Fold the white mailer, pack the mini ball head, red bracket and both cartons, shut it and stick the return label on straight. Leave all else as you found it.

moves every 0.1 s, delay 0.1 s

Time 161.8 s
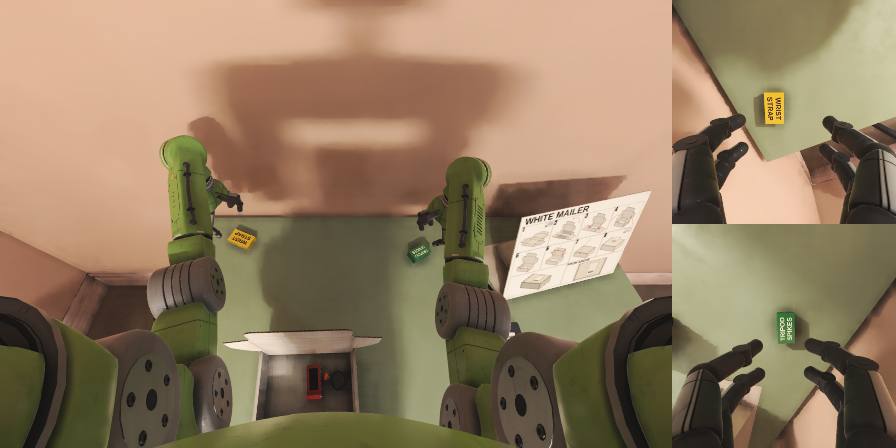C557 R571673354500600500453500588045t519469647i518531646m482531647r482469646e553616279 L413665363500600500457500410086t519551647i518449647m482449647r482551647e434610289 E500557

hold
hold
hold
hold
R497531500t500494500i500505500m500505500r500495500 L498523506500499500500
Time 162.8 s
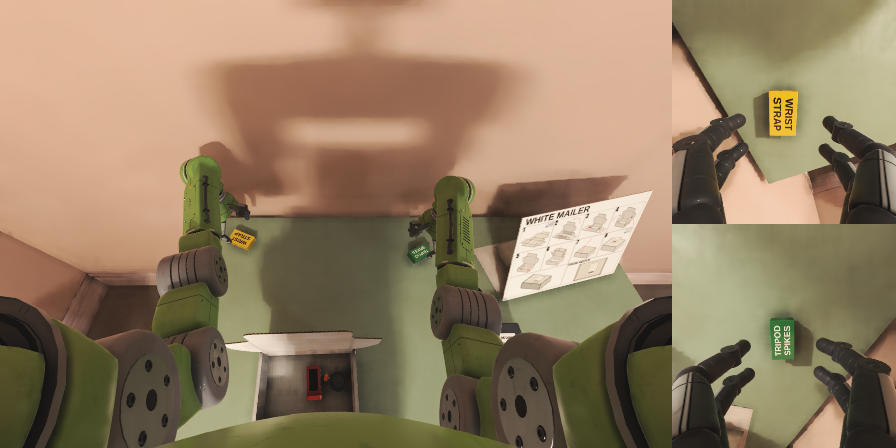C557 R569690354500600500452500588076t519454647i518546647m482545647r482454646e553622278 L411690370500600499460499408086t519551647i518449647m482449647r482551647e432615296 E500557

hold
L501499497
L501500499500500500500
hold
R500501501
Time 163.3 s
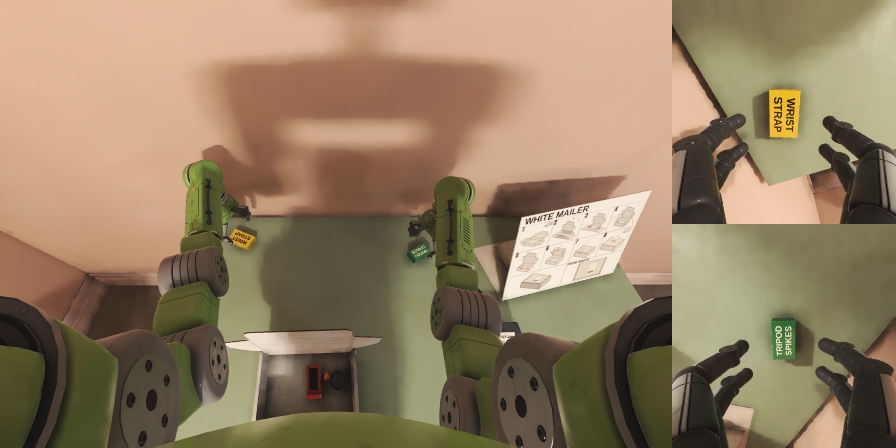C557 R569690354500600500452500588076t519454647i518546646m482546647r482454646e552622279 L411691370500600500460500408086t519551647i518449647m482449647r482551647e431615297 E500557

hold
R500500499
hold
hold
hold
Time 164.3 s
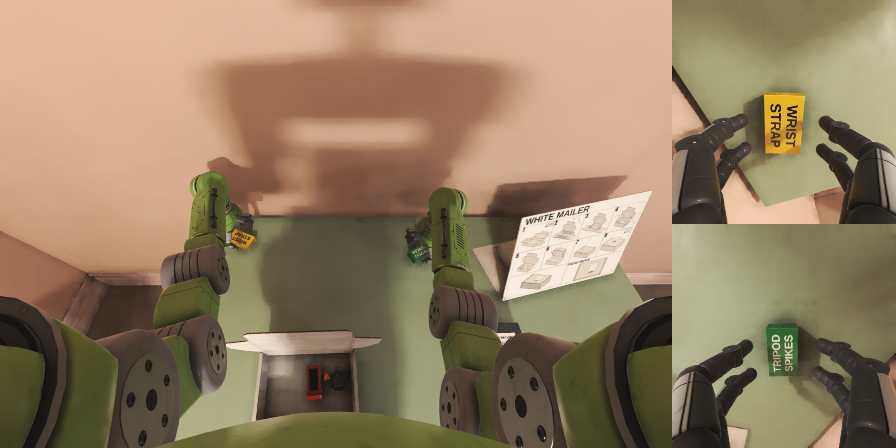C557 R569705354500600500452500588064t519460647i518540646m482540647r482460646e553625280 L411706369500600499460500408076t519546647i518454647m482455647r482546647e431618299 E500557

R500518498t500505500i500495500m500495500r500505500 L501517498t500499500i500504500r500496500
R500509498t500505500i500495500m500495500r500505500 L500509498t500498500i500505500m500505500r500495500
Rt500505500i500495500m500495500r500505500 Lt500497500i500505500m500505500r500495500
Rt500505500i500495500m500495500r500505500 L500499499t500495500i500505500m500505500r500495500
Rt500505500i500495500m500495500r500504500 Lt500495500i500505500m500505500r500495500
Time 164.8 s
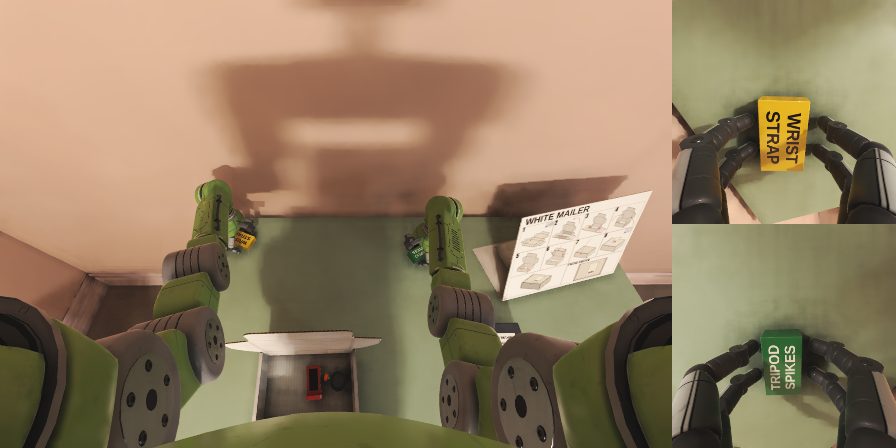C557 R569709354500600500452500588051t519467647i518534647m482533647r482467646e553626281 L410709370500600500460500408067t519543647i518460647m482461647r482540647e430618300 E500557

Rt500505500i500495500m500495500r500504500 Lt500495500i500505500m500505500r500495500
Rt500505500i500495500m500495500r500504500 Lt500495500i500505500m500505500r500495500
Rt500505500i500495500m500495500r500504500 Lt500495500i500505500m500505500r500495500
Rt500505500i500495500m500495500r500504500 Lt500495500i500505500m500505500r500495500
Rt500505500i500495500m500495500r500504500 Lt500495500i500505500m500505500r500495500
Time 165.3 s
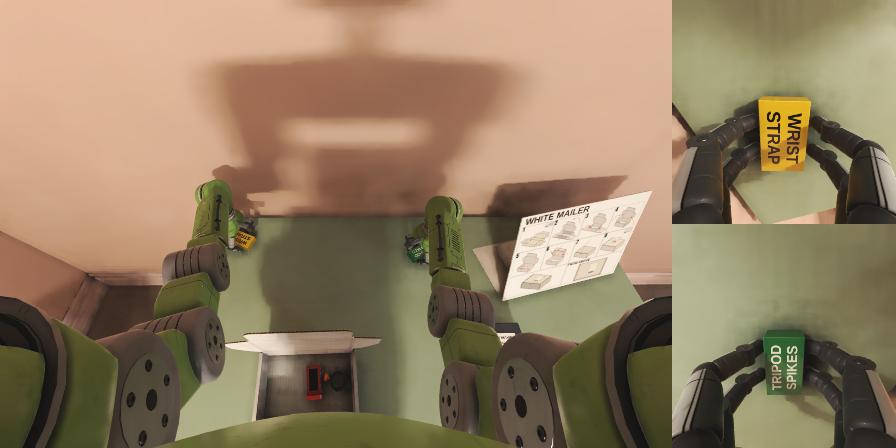C557 R569709354500600500452500588038t519474647i518528647m482527647r482472646e553626281 L410709370500600500460500408052t519535647i518467647m482468647r482533647e430618300 E500557

Rt499500500i500500499m500499500r500504500 Lt500495500i500506500m500506500r500494500
Rt500504499i500495499m500495499 Lt500495500i500506500m500501500r500499500
R500497499t500510497i500486496m500486496r500513497 L501496499i500505499m500506499r500494499
R500483499t500517494i500477493m500477492r500521493 L501482499t500491498i500514496m500515496r500485496
R500467499t500517494i500476492m500476491r500523492 L500467499t500485495i500523492m500524492r500476492
R500458499t500517494 L500458499t500483495i500524492m500525492r500474492
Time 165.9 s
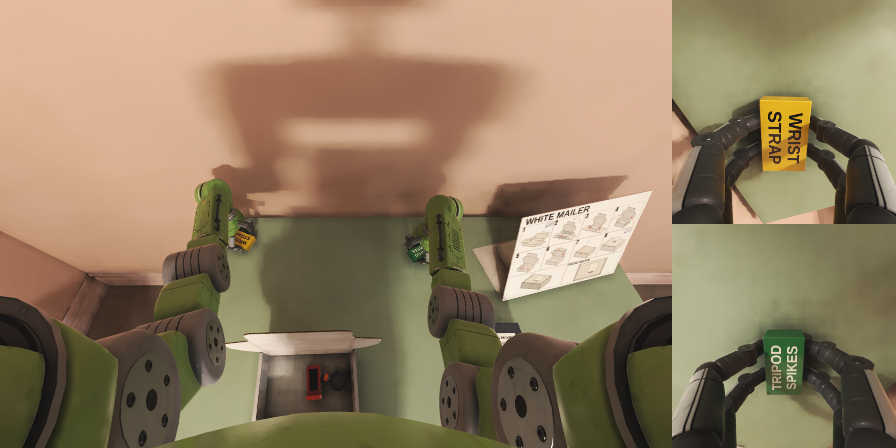C557 R569702354500600500452500588034t518476646i518526646m482525646r482475646e552625279 L411703369500600500460500408044t519531647i518471647m482471646r482531647e431618297 E500557

R500459498 L500459498
R500474499 L500474498r500476493
L500490499
R501499500
hold
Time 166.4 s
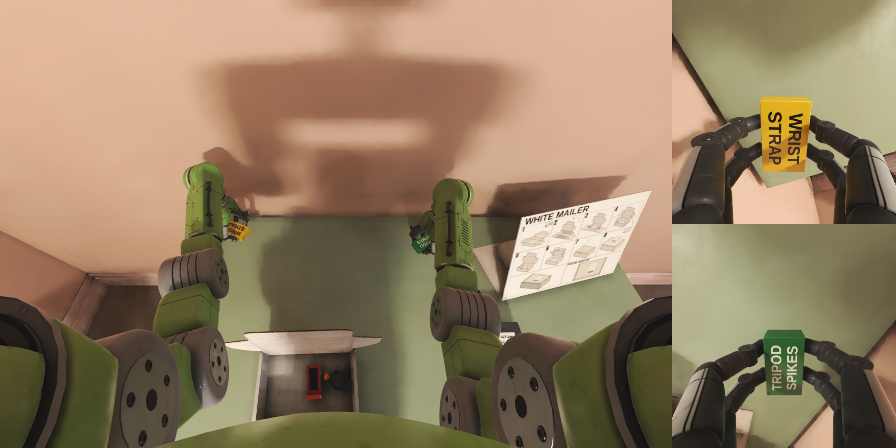C557 R569691355500600500452500588034t518476646i518526646m482525646r482475646e552622279 L411692370500600500460500408044t519530646i518471646m482471646r482530646e431616296 E500557

R499497499500502500500 L500498499500499500500
R489484497500514500500 L500492498500489500500
R479470496500527500500 L500486498500478500500
R474462496500534500500 L500484498500473500500
R476464496500533500500 L500486499500474500500
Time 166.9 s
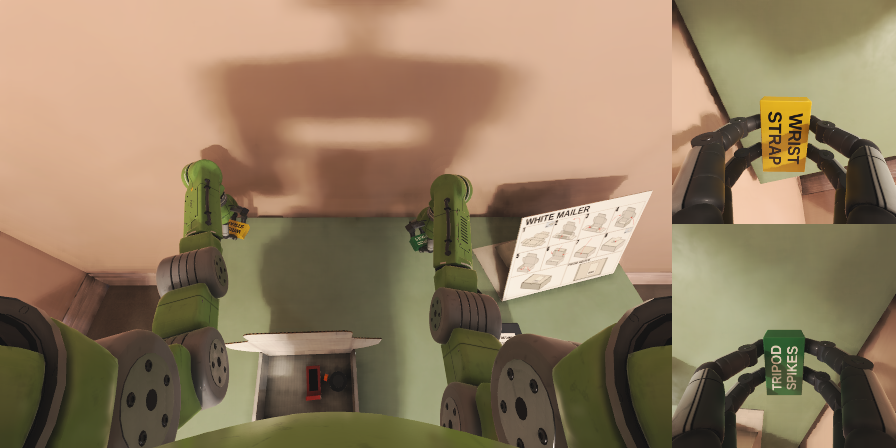C557 R563683354500600501476500597034t518476646i518526646m482525646r482475646e550618276 L410688370500600500480500402044t519530646i518471646m482471646r482530646e431614296 E500557

R484477497500521501500 L500491499500483500500
R494491499499508501500
L501499499
hold
hold
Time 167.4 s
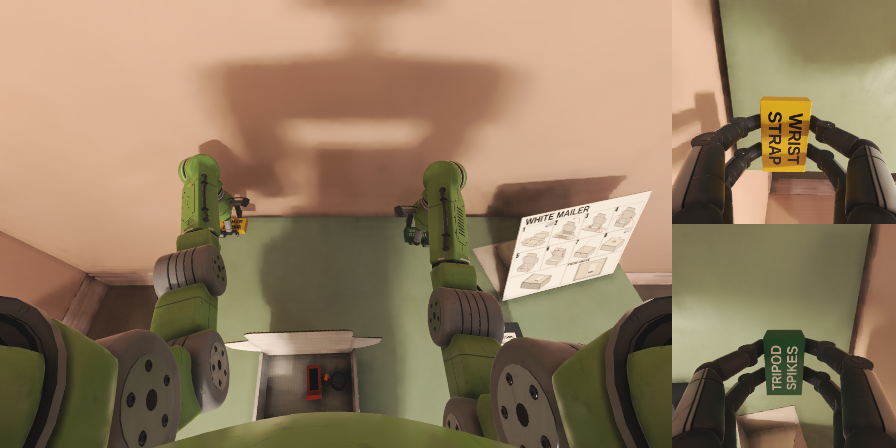C557 R558676353500600500501500600034t518476646i518526646m482525646r482475646e549615276 L410685370500600500500500400044t519530646i518471646m482471646r482530646e432612296 E500557

hold
R500498497
R500498496 L500498498
hold
hold
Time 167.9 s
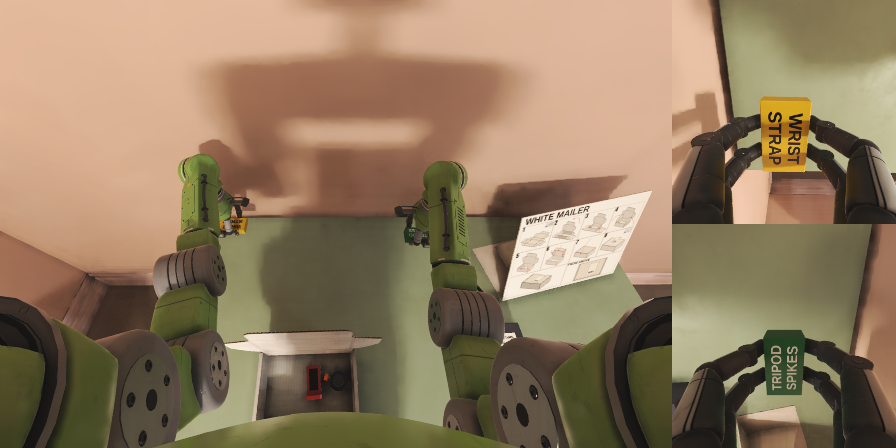C557 R558675353500600500501500600034t518476646i518526646m482525646r482475646e549615276 L411685369500600500499500400044t519530646i518471646m482471646r482530646e432612296 E500557

hold
B497500500
B491501500
B482503501
B472504501
B462505501
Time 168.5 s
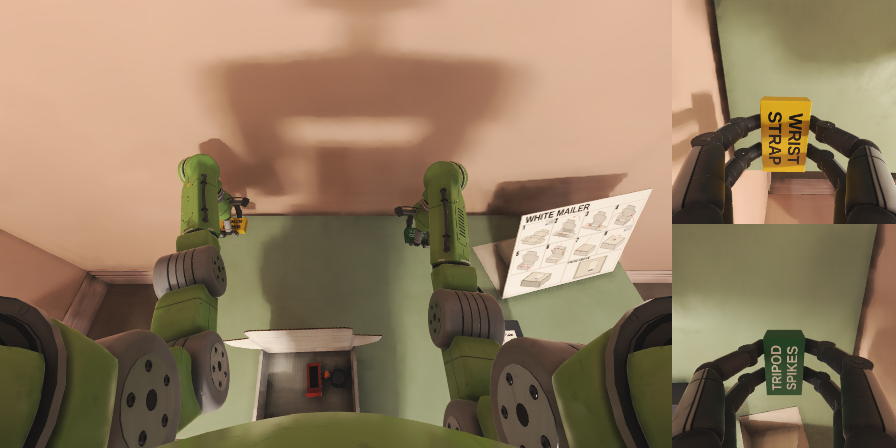C558 R558676351500600499501501600034t518476646i518526646m482525646r482475646e548614271 L410685368500600500499500400044t519530646i518471646m482471646r482530646e431612291 E500557

B454507501
B448508502
B442508502
B436509502
B433510502
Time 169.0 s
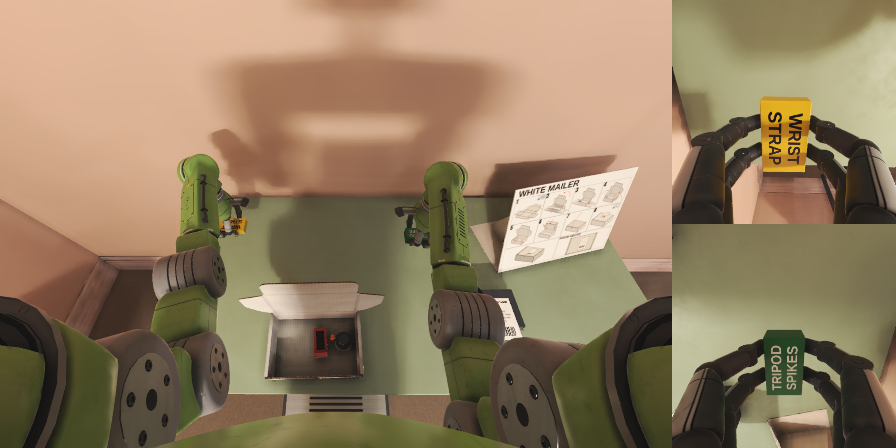C557 R558675352500600500501500600034t518476646i518526646m482525646r482475646e549615275 L410685369500600500499500400044t519530646i518471646m482471646r482530646e432612295 E500557

B430510502
B430509502
B429510502
B431510502
B433509502
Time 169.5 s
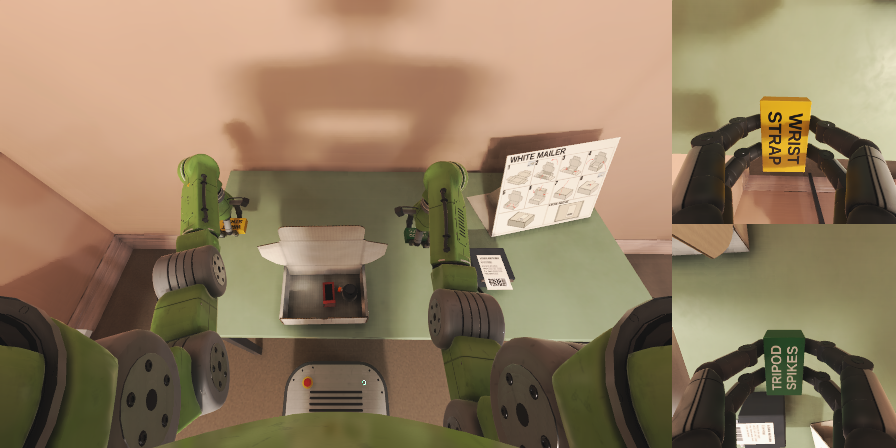C557 R558675353500600500501500600034t518476646i518526646m482525646r482475646e548615273 L410685370500600500499500400044t519530646i518471646m482471646r482530646e431612292 E500557

B437509502
L501500500 B443508502
B450507501
B456506501
B464505501
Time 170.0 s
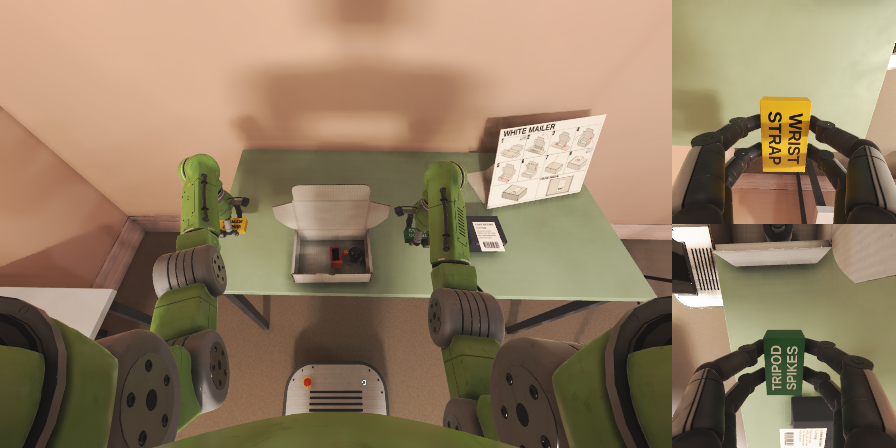C557 R558675353500600500501500600034t518476646i518526646m482525646r482475646e549615275 L411685370500600500499500400044t519530646i518471646m482471646r482530646e432612295 E500557

B473504501
B483503501
hold
hold
hold
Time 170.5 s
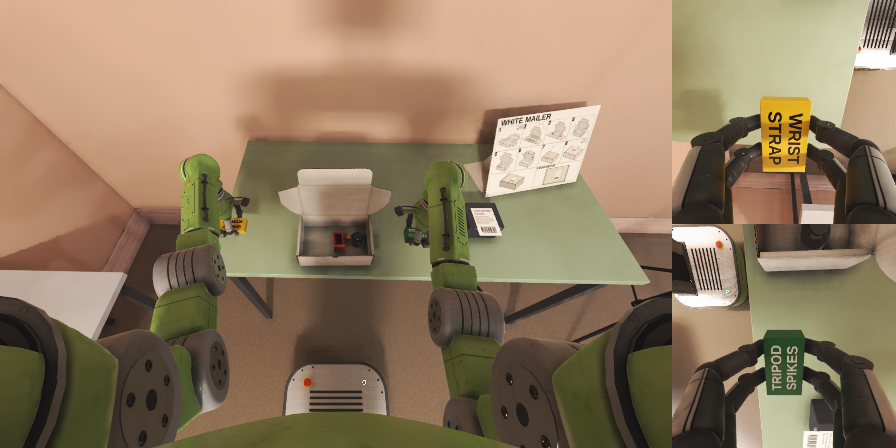C557 R558675354500600500501500600034t518476646i518526646m482525646r482475646e549615278 L411685371500600500499500400044t519530646i518471646m482471646r482530646e432612298 E500557

hold
hold
hold
hold
hold
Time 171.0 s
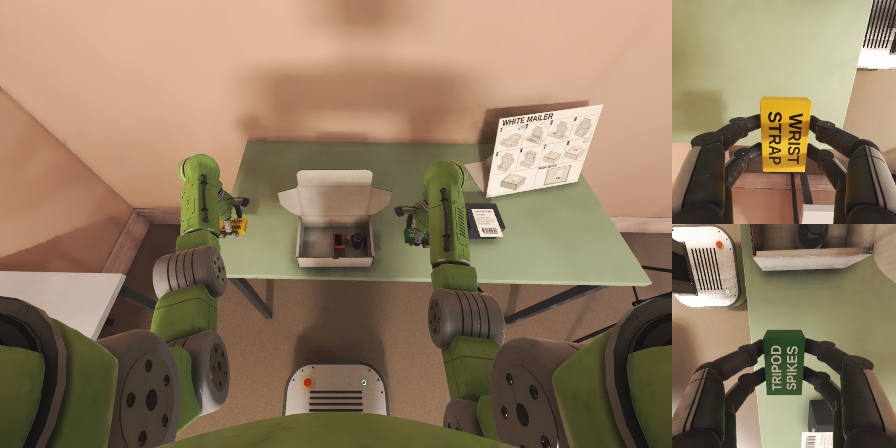C557 R558675353500600500501500600034t518476646i518526646m482525646r482475646e549615276 L411685369500600500499500400044t519530646i518471646m482471646r482530646e432612296 E500557

hold
hold
hold
R500501498 L500501498
R500507498e500508501 L500507498e500508501
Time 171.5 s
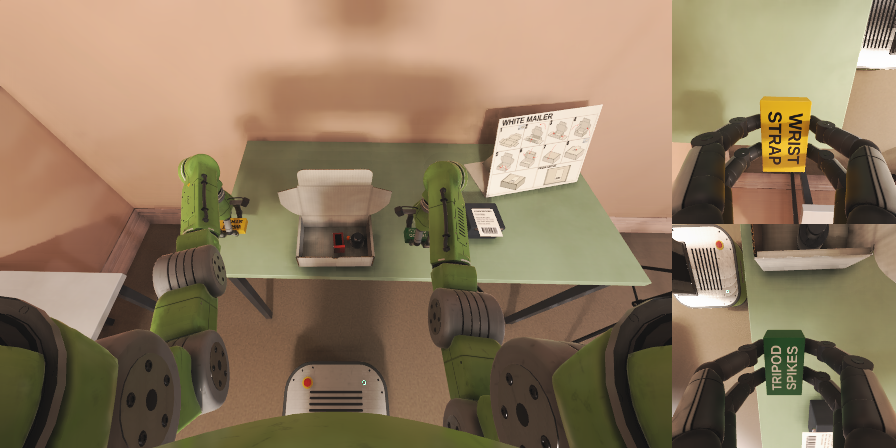C557 R558676352500600500501500600034t518476646i518526646m482525646r482475646e549615275 L410686369500600500499500400044t519530646i518471646m482471646r482530646e432612295 E500557

R500515498e500516502 L500515498e500516502
R500520499e500521502 L501520499e500521502
R501519500e500521502 L501519500e500520502
R501515500e500517502 L500515499e500516501
L500506499e500508501
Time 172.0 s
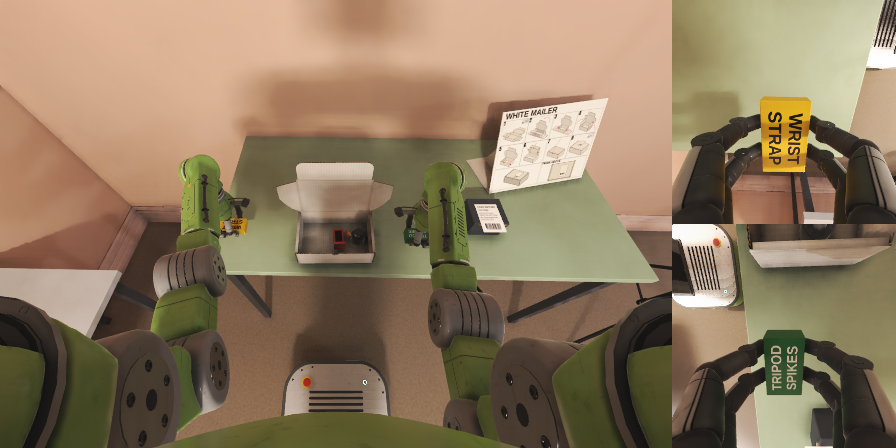C557 R558676352500600500501500600034t518476646i518526646m482525646r482475646e549615276 L411686369500600500499500400044t519530646i518471646m482471646r482530646e432612295 E500557

R500500498
hold
hold
hold
R500483503 L523490488
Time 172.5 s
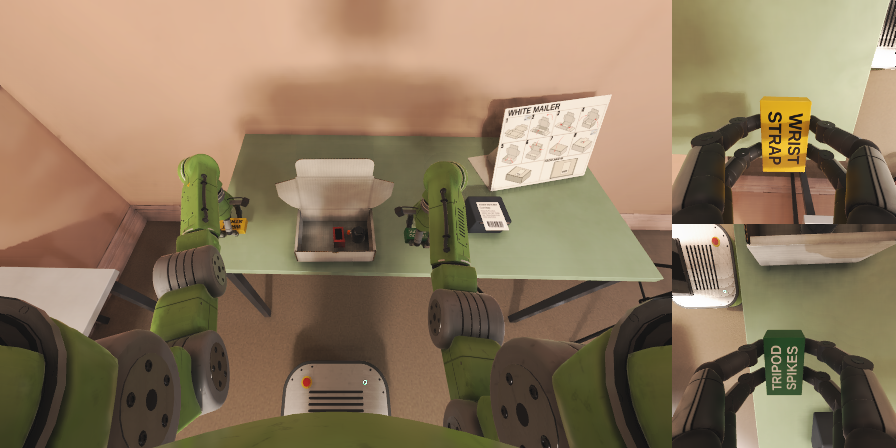C557 R558675352500600500501500600034t518476646i518526646m482525646r482475646e549615276 L410685370500600500499500400044t519530646i518471646m482471646r482530646e432612296 E500557

R499469506 L547481476
R500474504 L558476469
R501490499 L559475469
L559478475
L559483484
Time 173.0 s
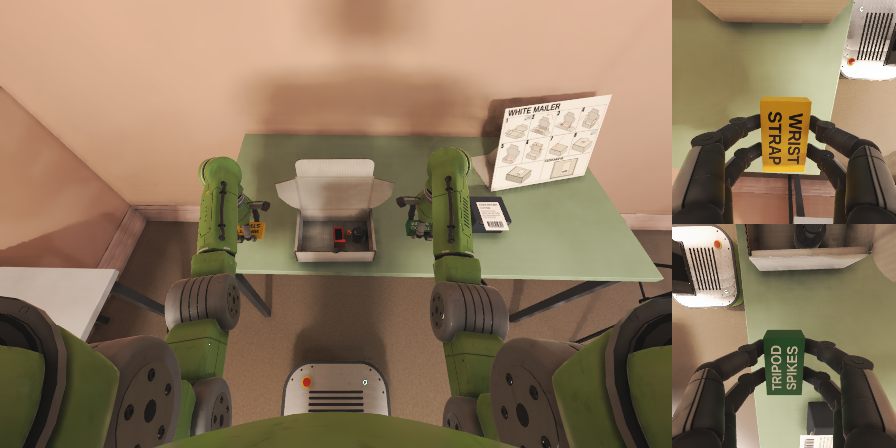C557 R558667354500600500501500600034t518476646i518526646m482525646r482475646e548611278 L437674357499600501499501400044t519530646i518471646m482471646r482530646e443613279 E500557

L560489497
Ri499477492m499477492r499523491 L561493507
L562496516
L561501520
L552512518
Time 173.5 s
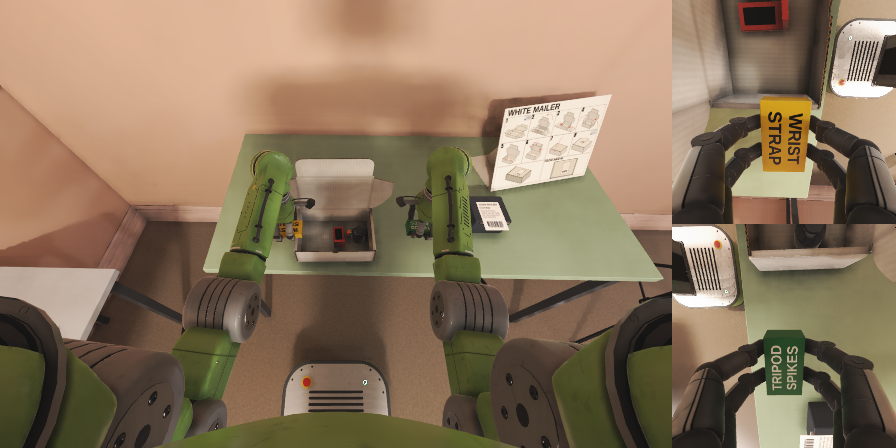C557 R558667354500600500501500600034t518476646i518526646m482525646r482475646e549611278 L469671361499600500499500400044t519530646i518471646m482471646r482530646e454608285 E500557

L539525513
L522540506
L509550502
Re500499502 L501547499e501520504
L499536499
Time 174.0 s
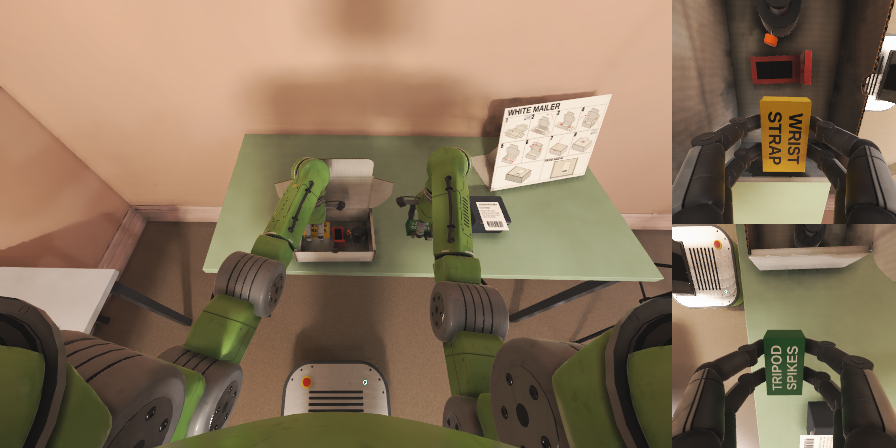C557 R558667354500600500501500600034t518476646i518526646m482525646r482475646e548610278 L480691364499600499499499400044t519530646i518471646m482471646r482530646e459613292 E500557

L499525499
L499516499
L500508499
hold
hold
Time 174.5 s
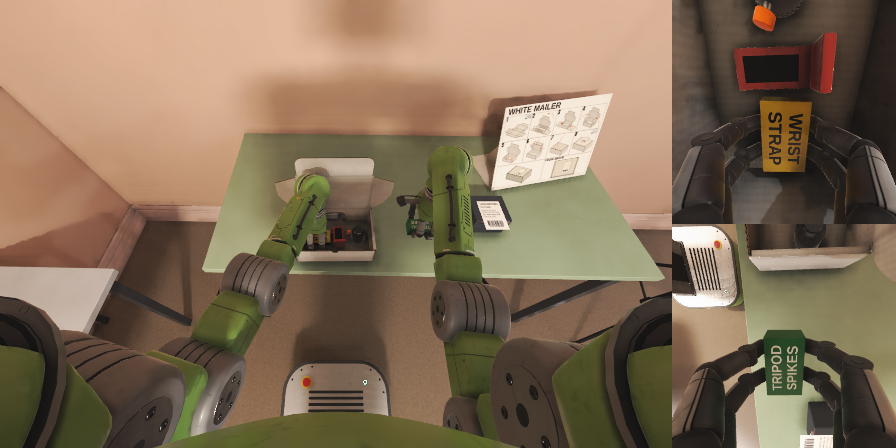C557 R558666354500600500501500600034t518476646i518526646m482525646r482475646e548610278 L480698365500600500499500400043t518530646i518471646m482471646r482530646e459615293 E500557

hold
hold
hold
R499499500
hold
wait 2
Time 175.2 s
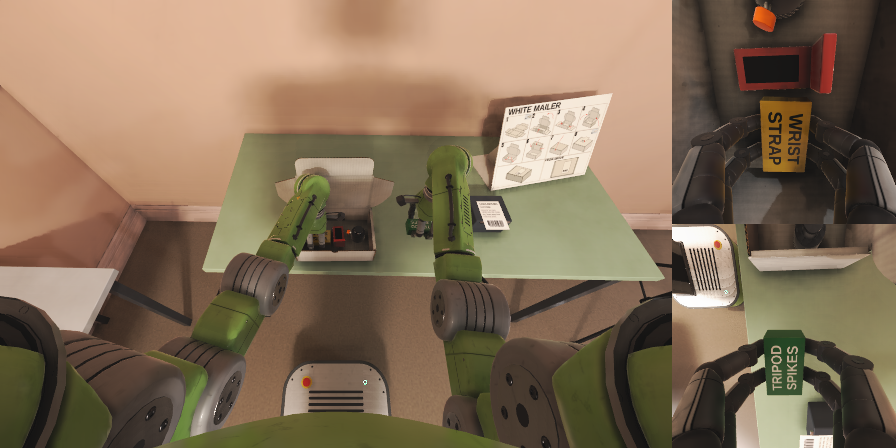C557 R558666355500600500501500600034t518476646i518526646m482525646r482475646e548610278 L481698365500600500499500400047t518533646i518470646m482470646r482532646e460615293 E500557

Lt500492498i500512497m500512497r500488497
Lt500501500i500501500m500501500r500499500
Li500499500m500499500r500501500
Lt500501500i500499500m500499500r500501500
Lt500501500i500498500m500498500r500501500
Lt500502500i500498500m500498500r500502500
Lt500506500i500493500m500493500r500506500
Li500492500m500492500r500507500
Lt500503500i500492500m500491500r500507500
Li500493500
L499494498m500495500r500504500
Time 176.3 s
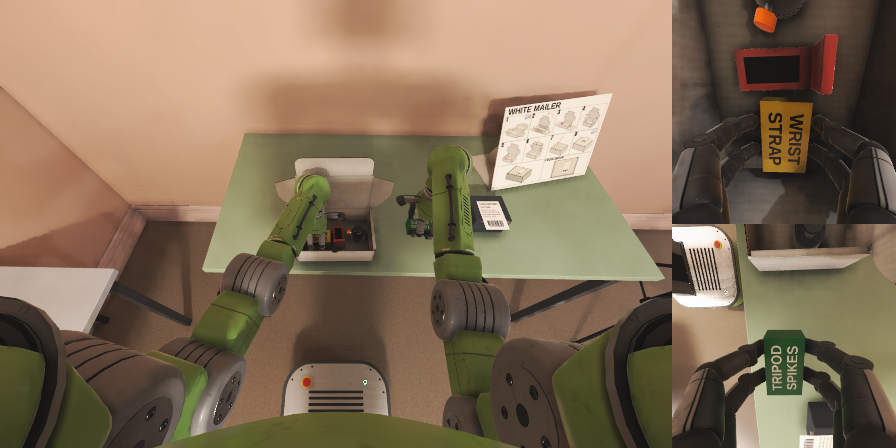C557 R558666355500600500501500600034t518476646i518526646m482525646r482475646e548610278 L481698365500600500499500400061t518538646i518462646m482462646r482538646e459615293 E500557

L499480498r500503501
R485499501 L499464499i500502500m500501500r500499500
R459499504 L499452499i500503500m500503500r500497500
R439499506 L491450497i500504500m500504500
R432498507 L477457494
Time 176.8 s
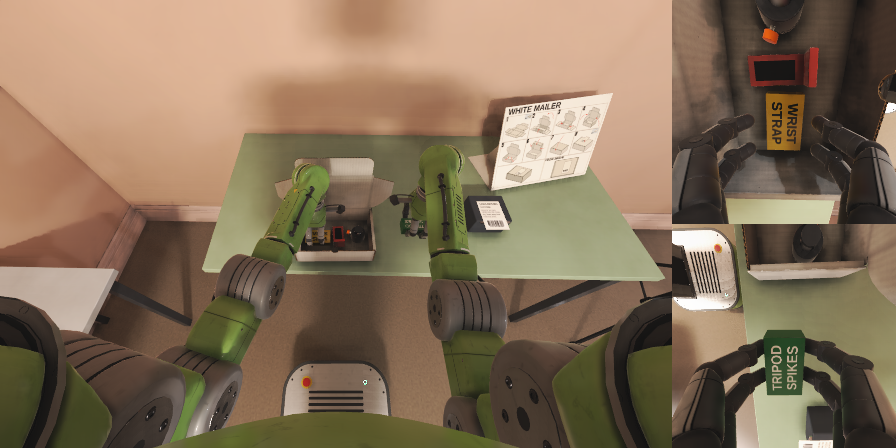C557 R543666357500600500501500600034t518476646i518526646m482525646r482475646e544609279 L479680364500600501499501400061t518538646i518461646m482461646r482539646e458610290 E500557

R432499507 L461469491
R432499507 L446479488
R434501507 L438487486
R436503507 L436489485
R439512507 L435489485
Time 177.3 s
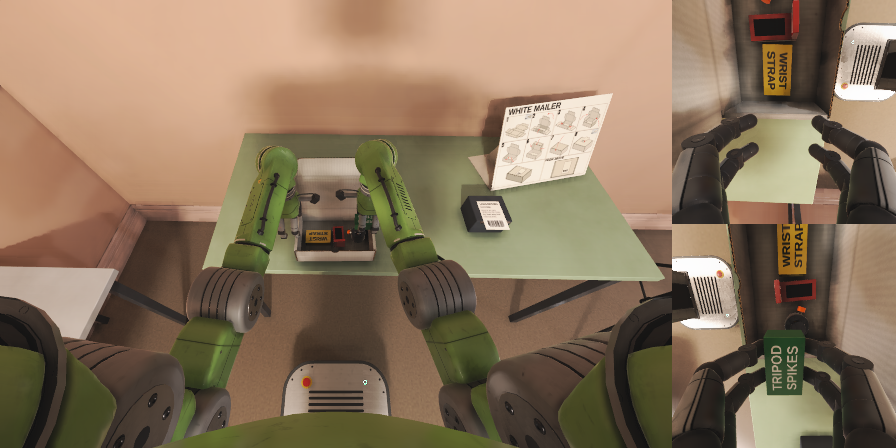C557 R509667361501600499501501600034t518476646i518526646m482525646r482475646e532605287 L453669359500600501499501400060t518538646i518462646m482462646r482538646e448608281 E500557

R444522506t500516495i499477492m499477492r499522492 L435490485
R450532505 L449492488
R456538505 L474496493
R466538504 L494498497
R477532503
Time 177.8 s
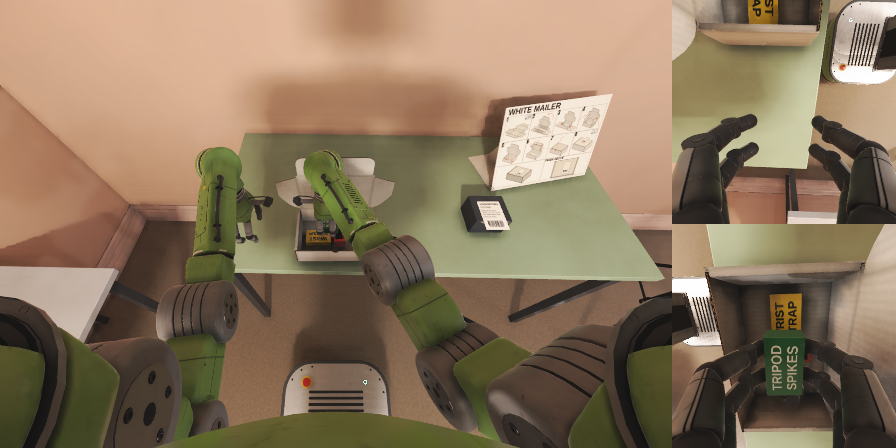C557 R484684364501600499501501600034t518476646i518526646m482525646r482475646e518605297 L433666355500600500499500400060t518538646i518462646m482462646r482538646e443608278 E500557

R488524502
R496517500
R500510499
R501505499
hold
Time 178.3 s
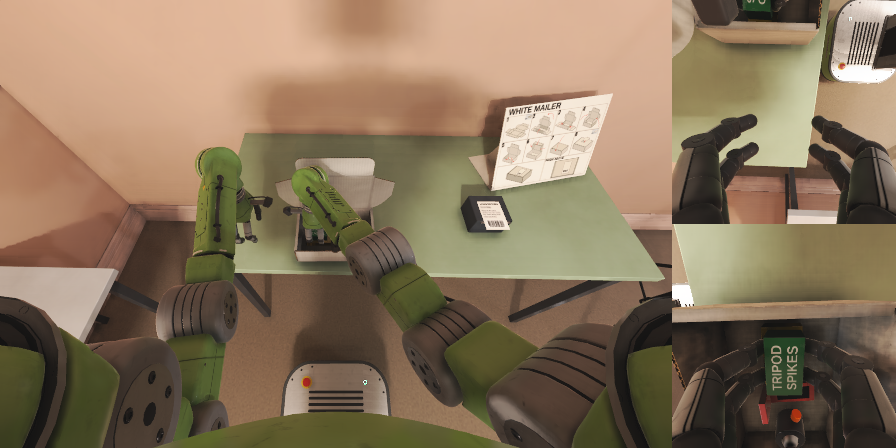C557 R480692365500600500501500600034t518476646i518526646m482525646r482475646e515607300 L433666355500600500499500400060t518538646i518462646m482462646r482538646e442608278 E500557

hold
hold
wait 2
L501500500
hold
hold
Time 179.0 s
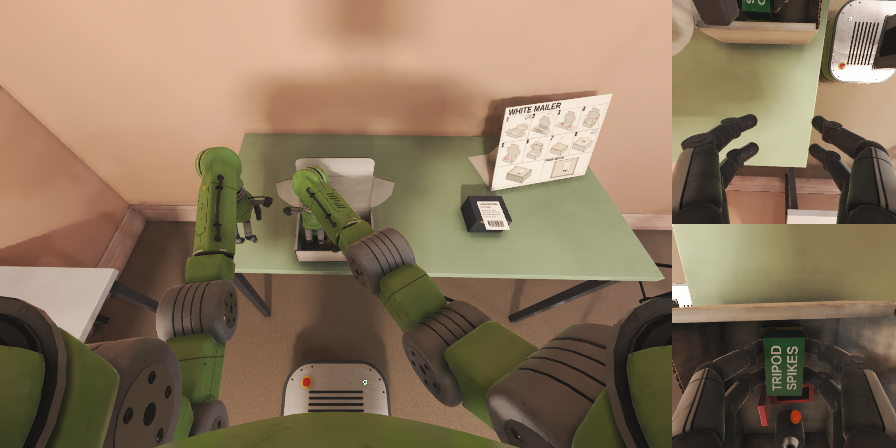C557 R480692365500600500501500600034t518476646i518526646m482525646r482475646e515607300 L433666355500600500499500400060t518538646i518462646m482462646r482538646e442608278 E500557

hold
Rt500508498i499488497m499488497r499512497 L498496503504515503500t500494500i500505500m500506500r500494500
R502499498t500501500i500499500m500499500r500501500 L495494507507531507500t500489500i500511500m500511500r500489500
R502486498t500499500i500501500m500501500r500499500 L493493509508538510500t500497500i500505500m500504500r500496500
R501470499500499500500t500498500i500501500m500501500r500499500 L493492509509539510500t500492498i500513498m500512498r500488498
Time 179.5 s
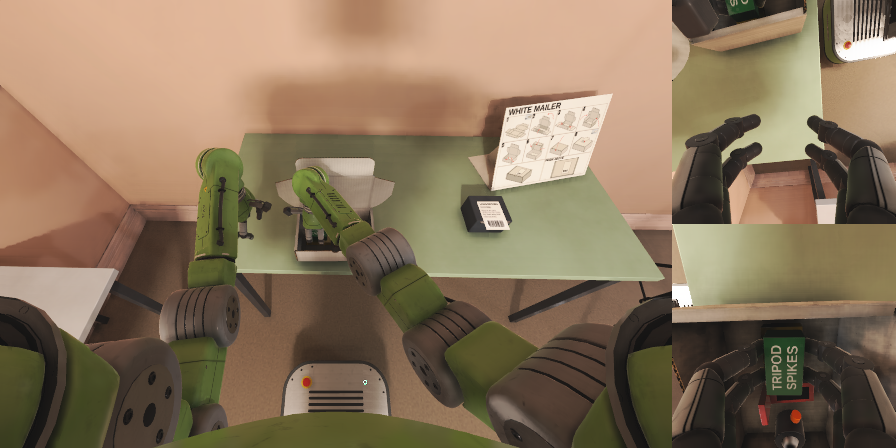C557 R481690365500600500501500600037t518474647i518528647m482527647r482473646e516607299 L431664358494599509464506407045t518530647i518469646m482469646r482531646e443611276 E500557

R501454499500497499500t500498500i500502500m500502500r500498500 L495492508509539509500t500497500i500502500m500503500r500497500
R501448496499492498500t500498500i500502500m500502500r500498500 L497492508509539509500t500497500i500503500m500503500r500497500
R500450494497480496500t500494500i500505500m500506500r500494500 L499493508509538509500t500492499i500510498m500511498r500489498
R500456492495467493500i500504500m500505500r500495500 L501494509509538509500t500499500i500501500m500501500r500499500
R500460491494460491500 L504493511509538509500t500494499i500509498m500509498r500491498
